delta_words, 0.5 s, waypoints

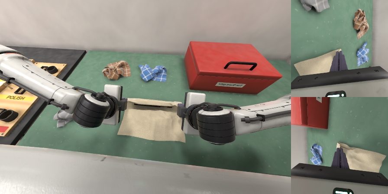R 162 407 237, 7 78 62, -9 63 -77, 2. L -101 407 269, 7 78 62, 9 -62 78, 2. Base. Head 6 54. Camera 1268, 0 81 58, 100 0 0

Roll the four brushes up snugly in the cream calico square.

R down 18 near 7 tipnear 9 tipleft 1 close 2 L left 2 down 20 near 8 tipnear 9 tipleft 1 close 2 B500500500
